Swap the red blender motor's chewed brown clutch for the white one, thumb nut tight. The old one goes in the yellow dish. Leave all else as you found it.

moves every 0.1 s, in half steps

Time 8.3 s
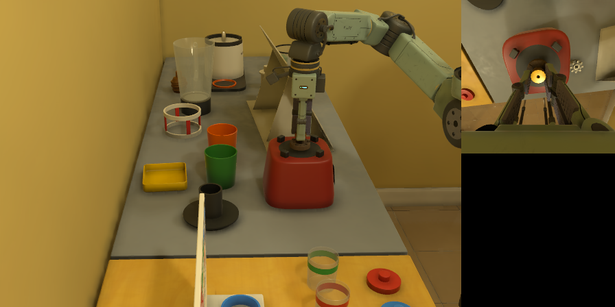C527 R537634546500600500502500600025e599593608

R498502500500378500500e502498500
R498502500500376500500e502498500
R498502500500376500500e502498500
R498502500500376500500e498506501
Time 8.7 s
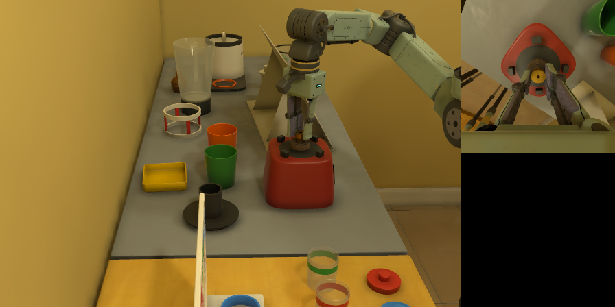C527 R537634546500600500424500565025e599592608

R498502500500378500500e500500500
R498502500500376500500e498502500
R498502500500376500500e500500500
R499502498500378500500e500500500
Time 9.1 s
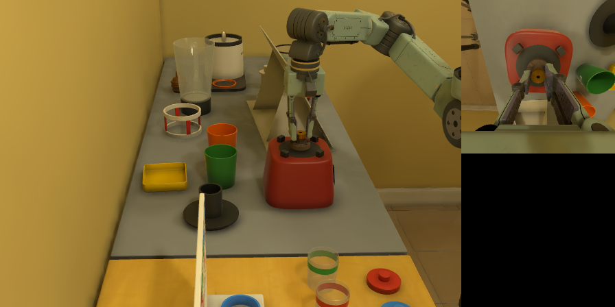C527 R537633547500600500402500481025e599593608

R499502498500376500500e498502500
R499502498500378500500e500500500
R499502498500378500500e500498500
R499502498500376500500e500494498
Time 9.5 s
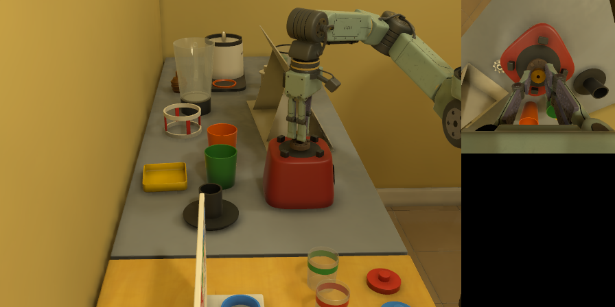C527 R537633547500600500453500412025e599593608

R500502498500374500500e500496498
R500502498500378500500e494506499
R500502498500386500500
R500502498500428500500
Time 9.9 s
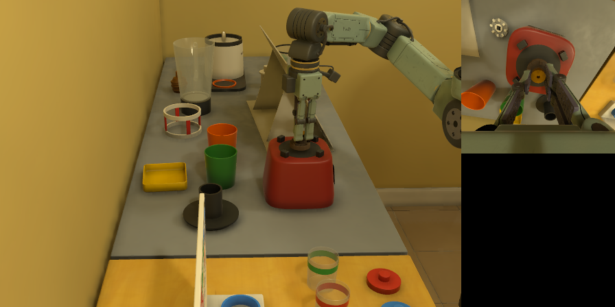C527 R537633546500600500534500406025e598595609

R500502498500472500512
hold
R500502500500510500500
R500502500500552500500e513474497
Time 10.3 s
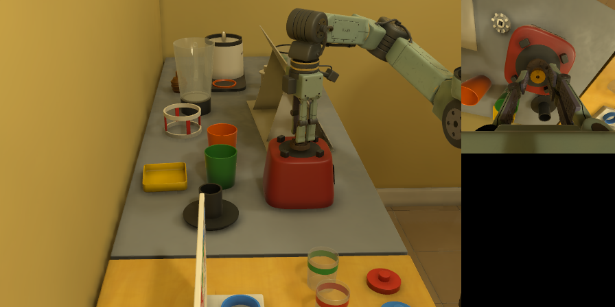C527 R536634546500600500533500406037e598596609

R500500500500596500500
R500498500500618500500
R500498500500620500500e526442486
R500500502500622500500e515466491
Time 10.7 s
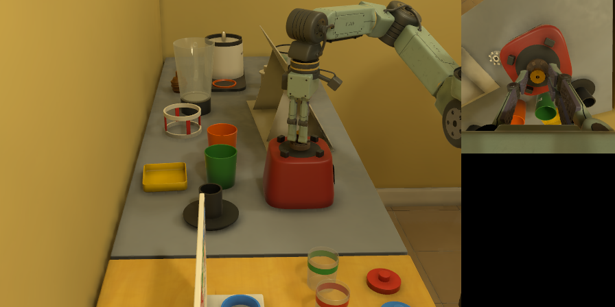C527 R536634546500600500451500413037e602586607

R500500500500624500500e507484496
R500502500498622500500e502496499
R500500500500620500500e500504502
R500498500500624500500e497510503
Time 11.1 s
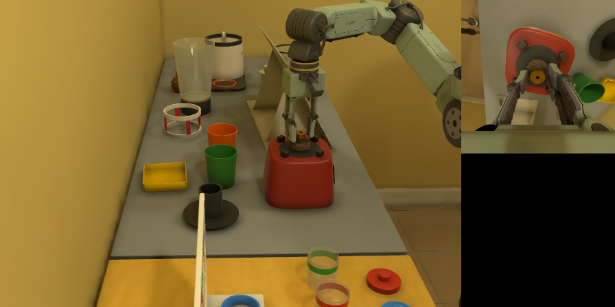C527 R536634546500600500402500483037e603584606

R500500500500622500500e500502500
R500500500500622500500e502498500
R500500500500622500500e502498500
R500500500500620500500e502498500
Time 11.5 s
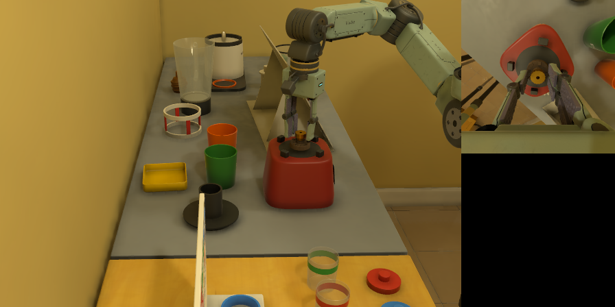C527 R536634546500600500425500566037e603584606

R500502500500624500500e502500500
R500500500500622500500e502498500
R500500500500624500500e500502502
R500500500500624500500e497508503
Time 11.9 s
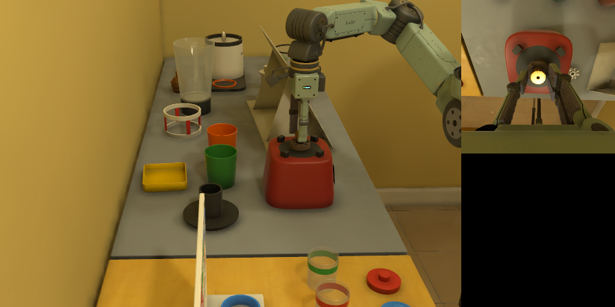C527 R536634546500600500504500600037e603584606

R500500500500620500500e502496499
R500500500500622500500e502496499
R500500500500624500500e498504501
R500500500500622500500e498504501
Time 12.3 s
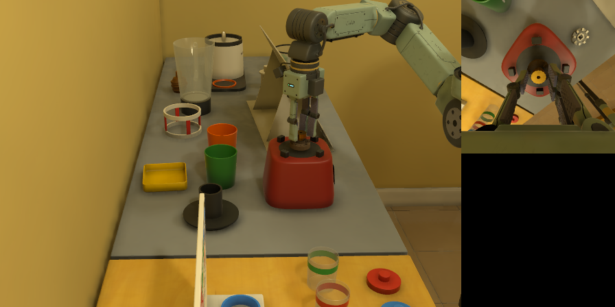C527 R536634546500600500580500560037e603584606

R500500500500622500500e498502500
R500500500500622500500e505488495
R500500500500616500477e502494499
R500500500500576500500
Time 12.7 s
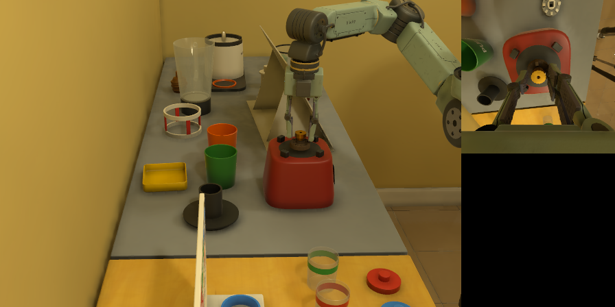C527 R537634546500600500598500481035e604583606

hold
R500500500500504500500
hold
hold
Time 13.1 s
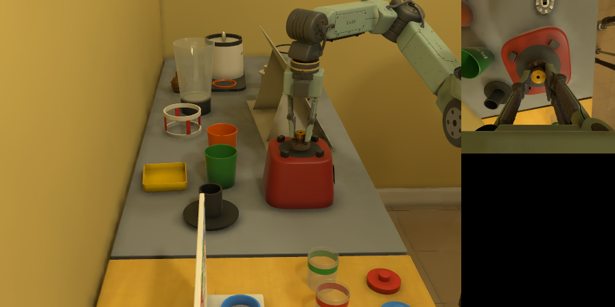C527 R537634546500600500597500476025e604583606

hold
hold
R500498500500450500500e484530506
R500498500500402500500
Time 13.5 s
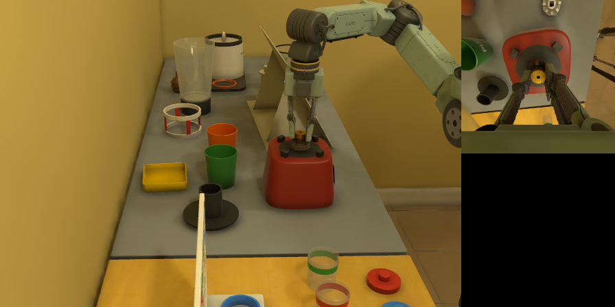C527 R537634546500600500600500499024e603585607

R500498500500378500500
R500498500500378500500e486528505
R500498500500378500500e491514502
R500498502500380500500e498502500
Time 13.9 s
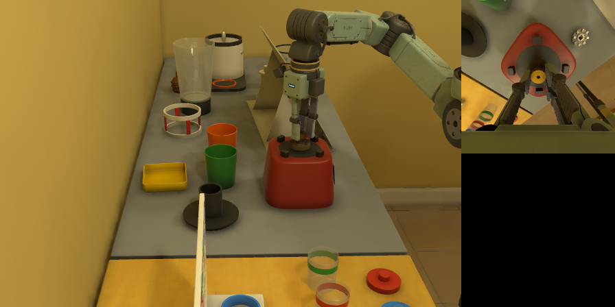C527 R537634546500600500564500577024e599593608

R500498502500378500500e502498500
R498498501500378500500e498502500
R498498500500376500500e500498500
R498498500500376500500e502496500
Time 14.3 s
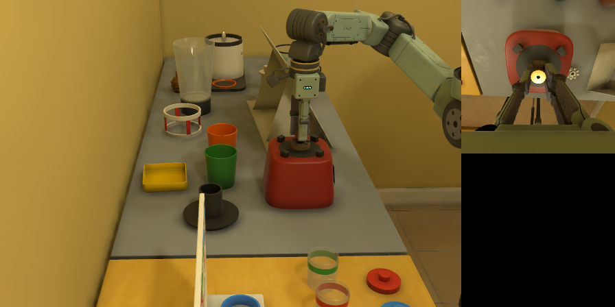C527 R537634546500600500480500598024e599593608

R498498500500376502500e502494499
R498498500500378502500e502494499
R498498500500376502500e498504500
R498498500500376500500e500500500
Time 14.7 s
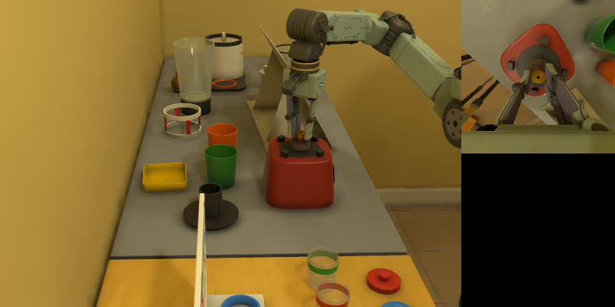C527 R537634547500600500412500547024e599593608

R498498500500376500500e498504501
R498498500500376500500e500498500
R499498498500378500500e500498500
R499498498498378500500e500500500
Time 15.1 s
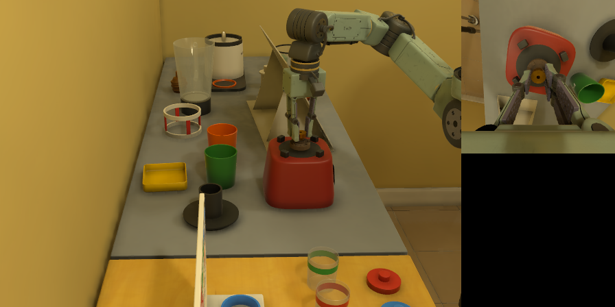C527 R537634547500600500408500460024e599593608

R499498498498378500500e502492499
R499498498500378500500e500494498
R499498498500376500500e500500500
R500498498500376500500e500500500
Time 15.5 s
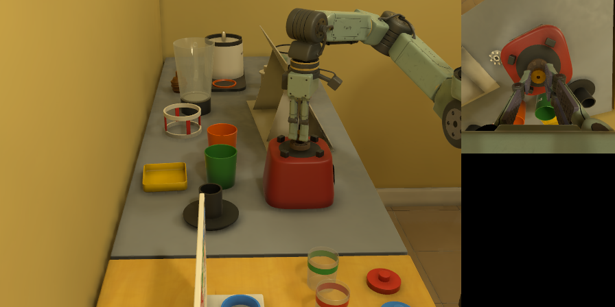C527 R537634547500600500474500404024e599593608

R500498498500378500500e498504501
R500498498500386500500
R500498498500428500500
R500498498500474500512
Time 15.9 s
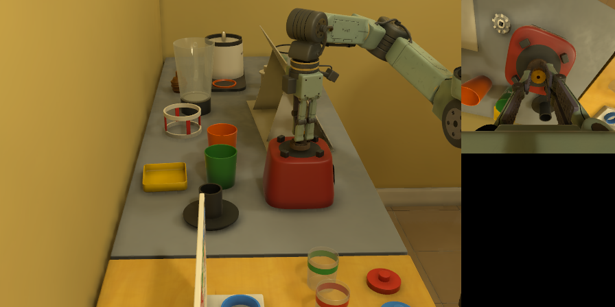C527 R536634546500600500537500407024e598596609

hold
R500498500500510500500
R500500500500550500500e513474497
R500500500500596500500
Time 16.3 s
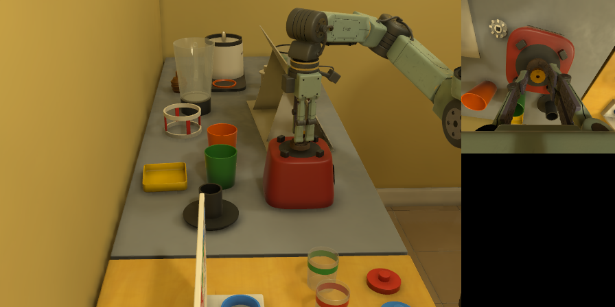C527 R536634546500600500515500401036e598594608

R502500500500620500500
R500500500498620500500
R500500502498620500500e516470494
R500498500500622500500e509482496
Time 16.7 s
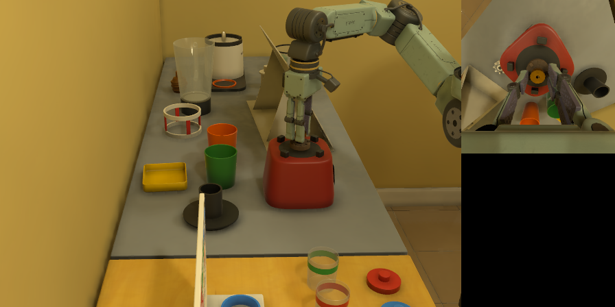C527 R536633546500600500433500426036e603585606

R500500500500622500500e505492497
R500500500500622500500e500506502
R500500500500622500500e497508503
R500500500500624500500e500500500
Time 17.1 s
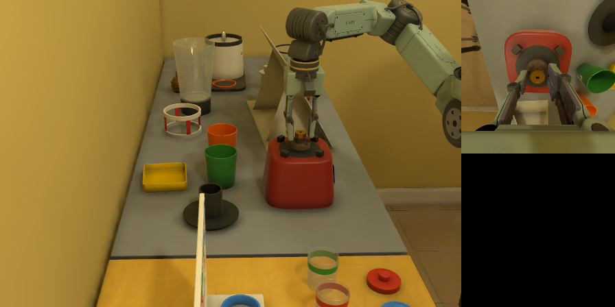C527 R536633546500600500400500506036e603585606

R500500500500624500500e502500500
R500500500500620500500e502500500
R500500500500620500500e500498500
R500500500500622500500e500498500
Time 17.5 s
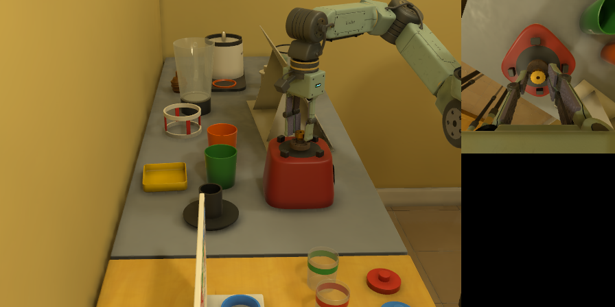C527 R536633546500600500442500582036e603584606

R500500500500624500500e502496499
R500502500500620500500e500502500
R500500500500622500500e497508503
R500500500500624500500e502496500
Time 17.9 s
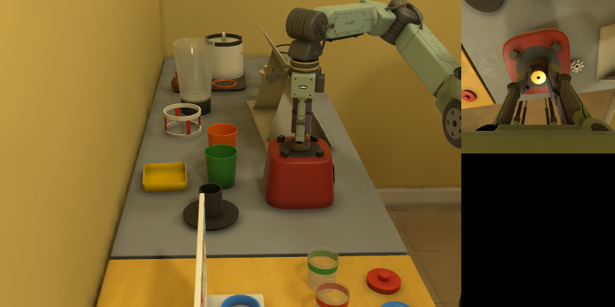C527 R536633546500600500527500596036e603585606

R500500500500624500500e502496499
R500500500500622500500e501504502
R500500500500622500500e500504502
R500500500500622500500e498504501
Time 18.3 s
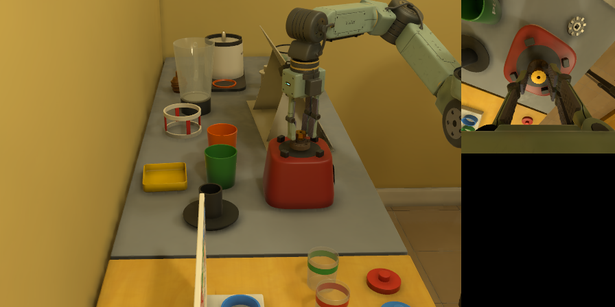C527 R536633546500600500592500540036e603584606

R500500500500624500500e500498500
R500500500500614500477e502494499
R500500500500572500500
R500500500500530500500
